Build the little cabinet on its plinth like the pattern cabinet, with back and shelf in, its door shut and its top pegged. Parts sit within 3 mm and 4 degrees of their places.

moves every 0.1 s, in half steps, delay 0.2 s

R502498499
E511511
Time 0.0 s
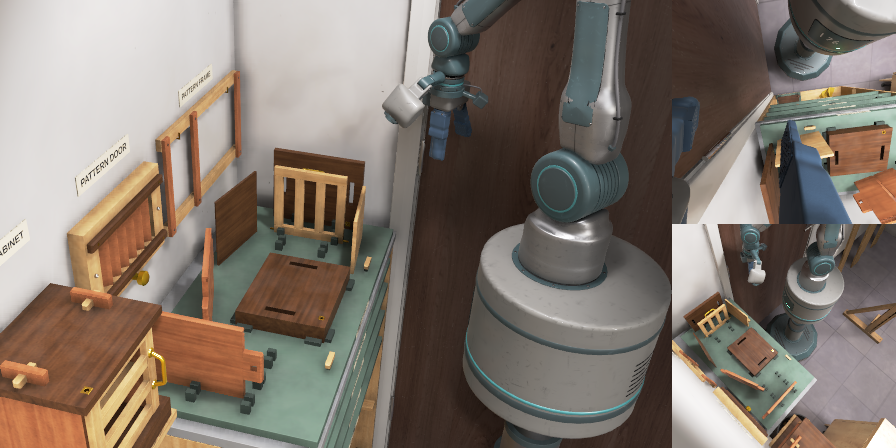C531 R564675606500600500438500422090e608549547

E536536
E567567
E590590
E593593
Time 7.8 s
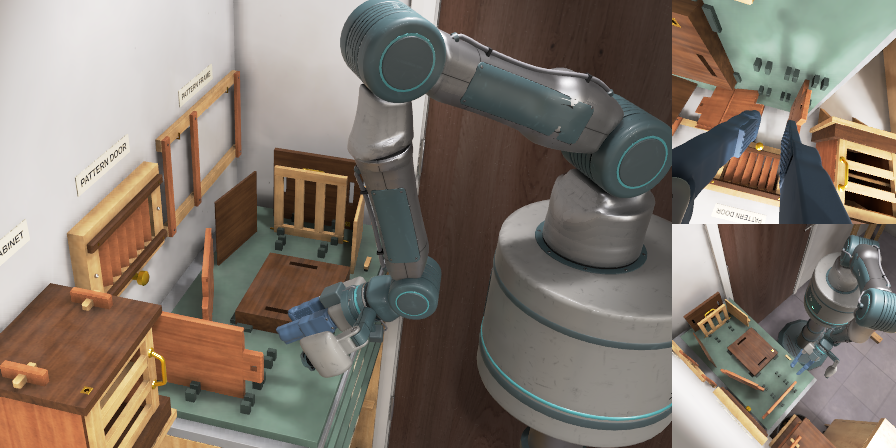C531 R488707492421556523472501404030e524575473

R481510499
R494502501
R502496500500500500500
hold
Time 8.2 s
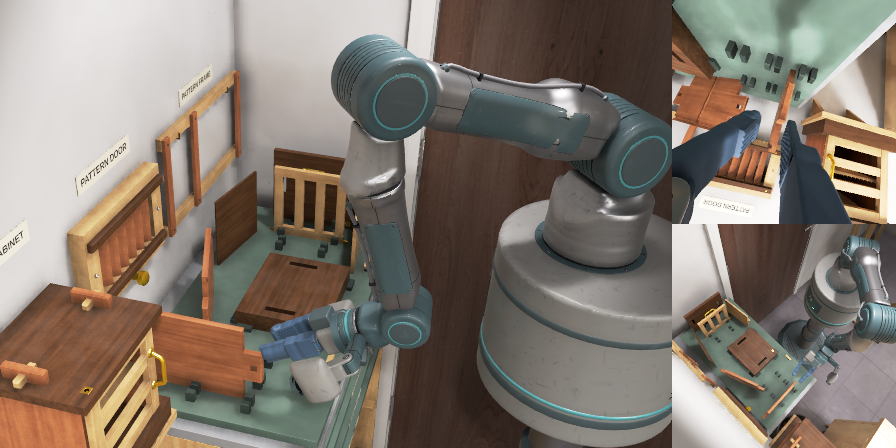C531 R482710487416550521476500403030e522585467

R502498500
R490508500
R476516502
R464520505
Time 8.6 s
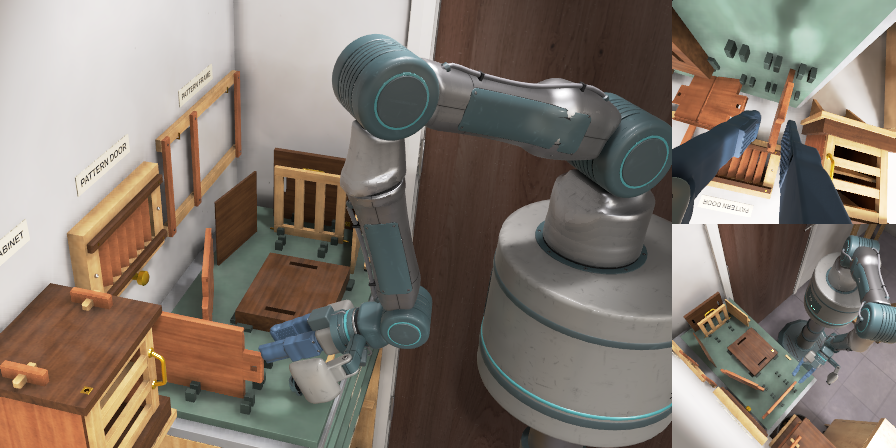C531 R482710487416550521475500403030e522585467

R459522508
R458524513
R460522512
R465520509
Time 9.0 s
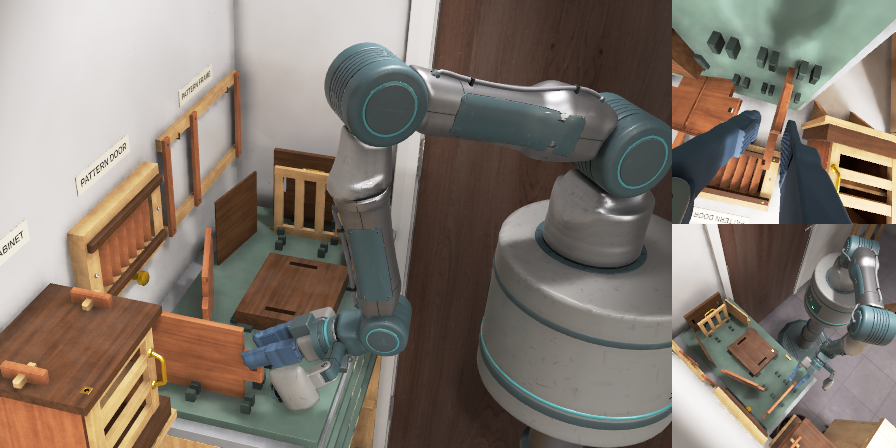C531 R474716488416550522475500403030e520588470

R473516507
R485506508
R498500509
hold
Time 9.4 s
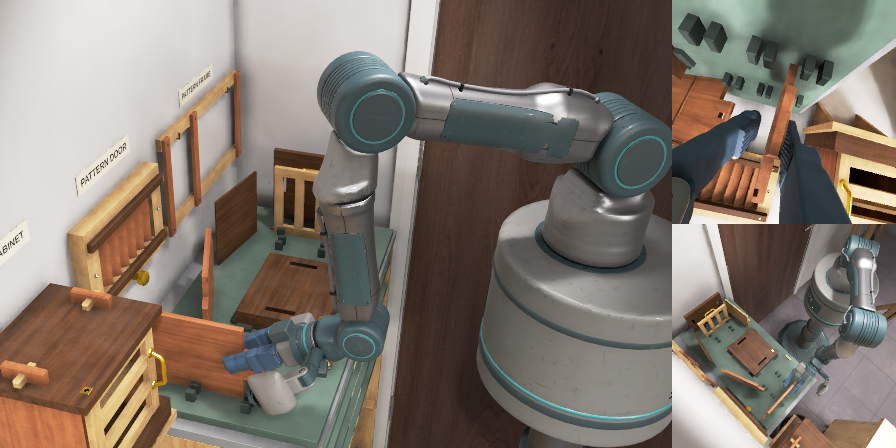C531 R466720490416550522475500403030e517593474

hold
R504498501500500500470
hold
hold
R502496500
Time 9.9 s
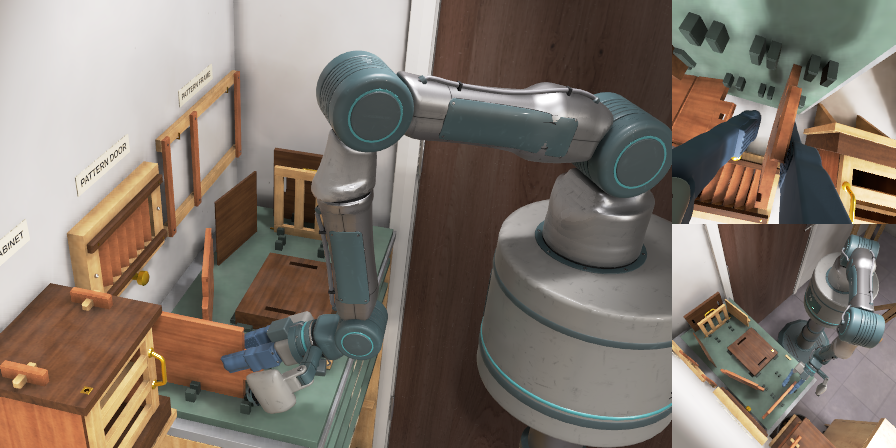C531 R466720491416550521475500403030e517593476

hold
hold
hold
hold
hold
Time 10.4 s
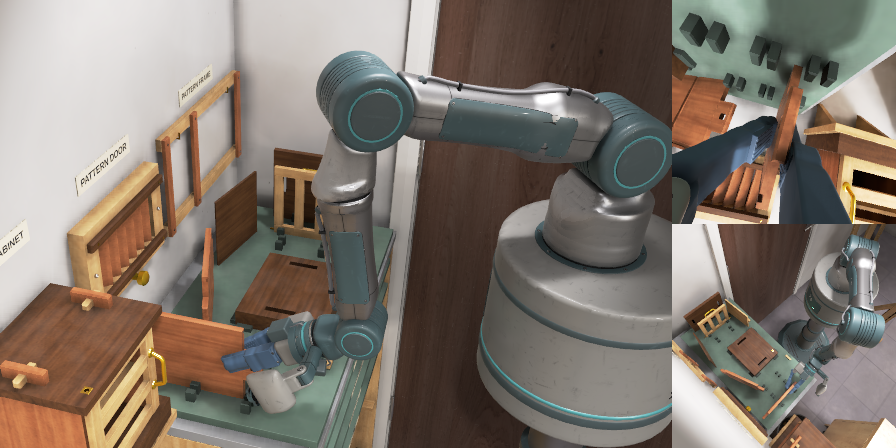C531 R466720491416550522475500403010e517593476

hold
R506494500
R506492500
hold
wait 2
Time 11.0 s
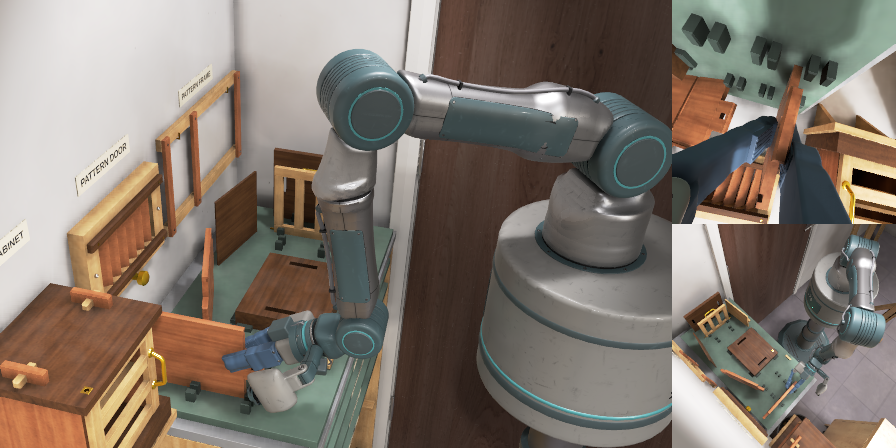C531 R467720491416550521475500403010e517593476

R502478501
R504458501
R505440503500500498500
R506434507496500493500
R508440515493500481500
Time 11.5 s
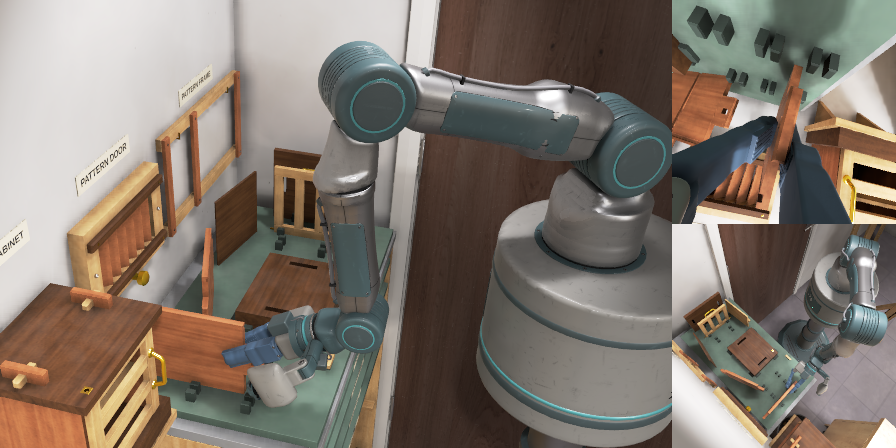C531 R467716491416550521476500403010e518589476

R511450520491500471500
R516456521487498466500
R517458518486498464500
R522456519486496464500
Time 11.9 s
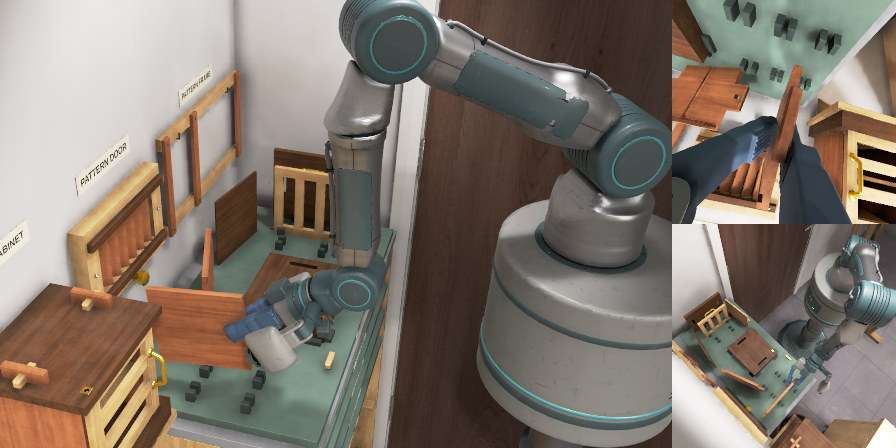C531 R468704494424562519476499403010e524570483

R524452518486494464500
R527446524487494466500
R530442527489496466500
R533440533489496464500
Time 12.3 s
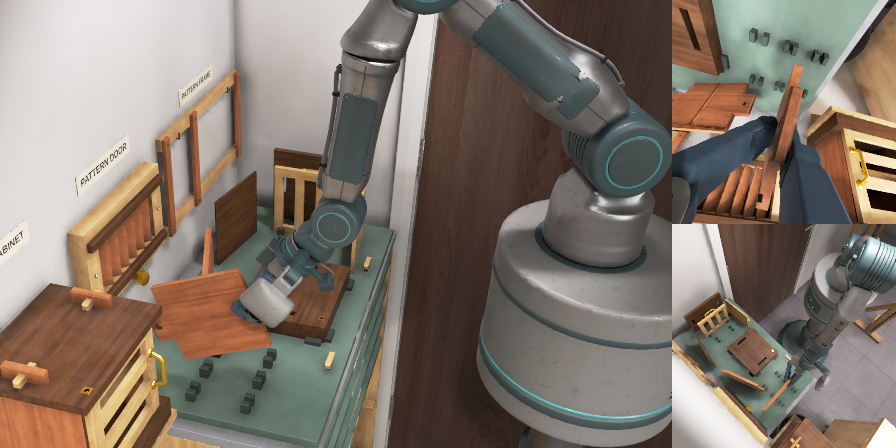C531 R472696498443581509478495403010e535551494

R536438534489496464500
R537438540489498464500
R537444544489498464500
R534454547491498463500
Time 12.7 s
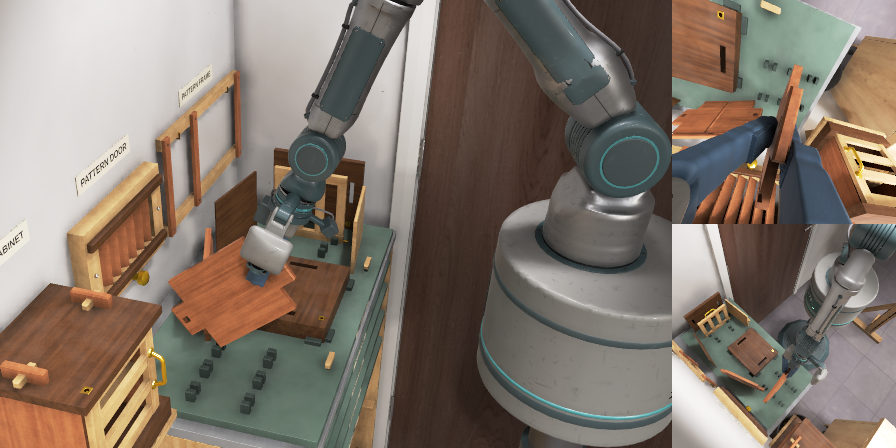C531 R478684504466594499479492403010e546539503

R529466546493498463500
R524474550493498463500
R520482551496498462500
R514490554496500462500
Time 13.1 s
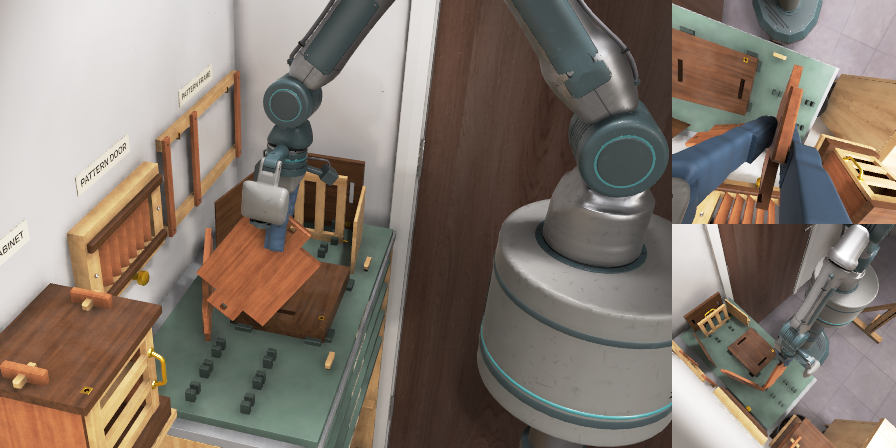C531 R485674513493599492478490403010e550537510

R508498556498500462500
R501502561498500462500
R495508562500500463500
R492524563500500465500
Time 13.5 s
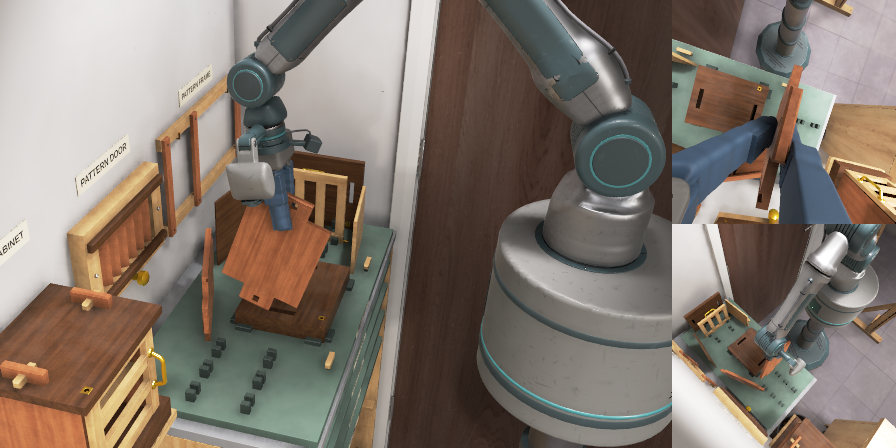C531 R488672524521597488476493403010e542544517

R491538558501500469500
R495546538502500481500
R499544515
R504524501
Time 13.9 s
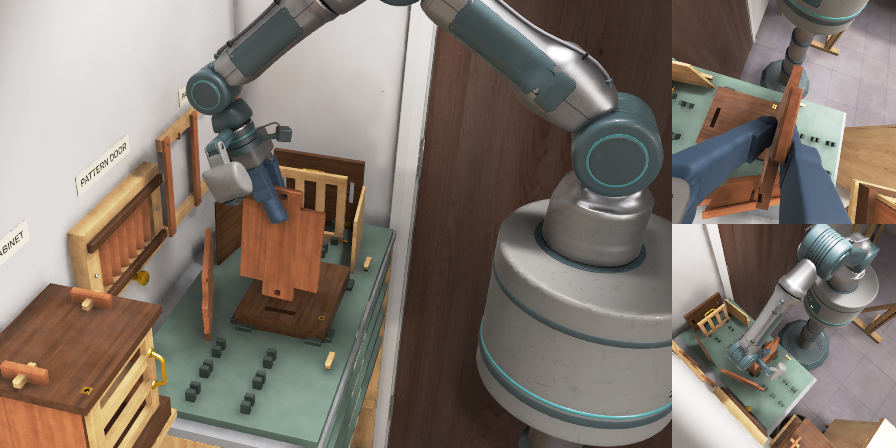C531 R486677537546588487475499403010e529562525

hold
hold
hold
hold
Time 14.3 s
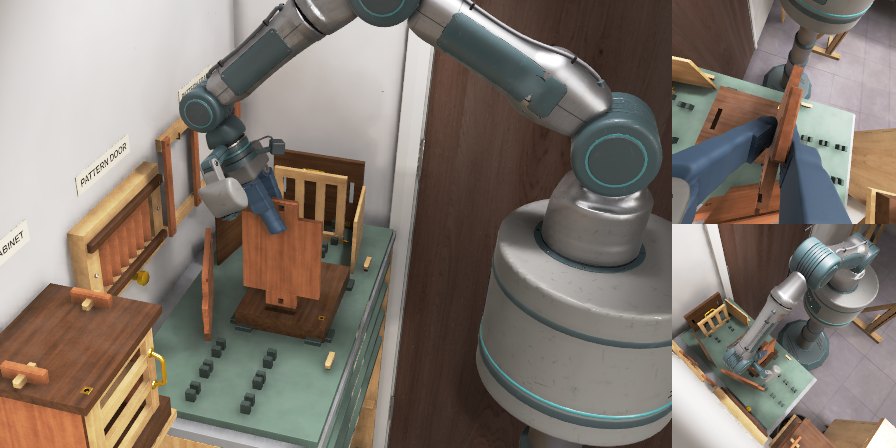C531 R485683539548587488475500403010e526568526

hold
R504498499
R502502500
R502506500
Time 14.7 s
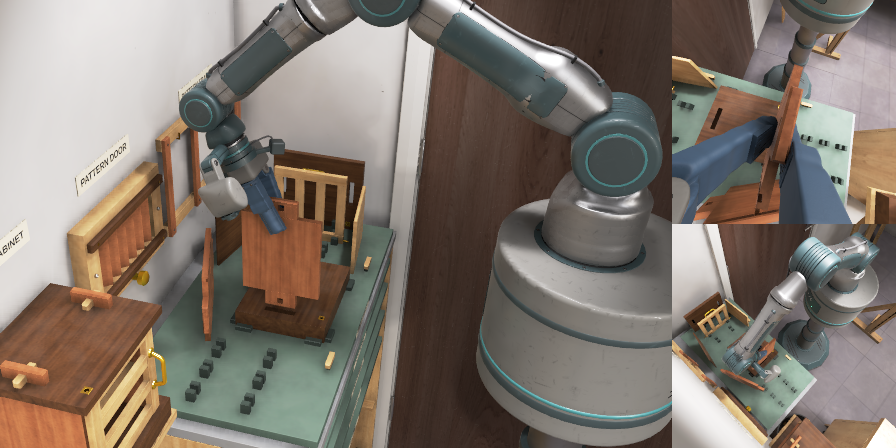C531 R485683539548587488475500403010e526568526

R500506502500500498500
R502506501
R502506501
R502506500
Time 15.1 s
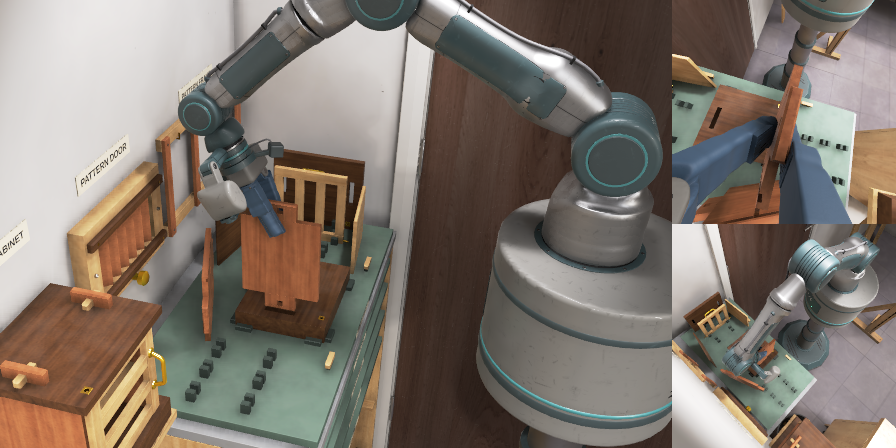C531 R485685539549586488475500403010e526569526

R502506500
R502506500
R504508501
R504508501
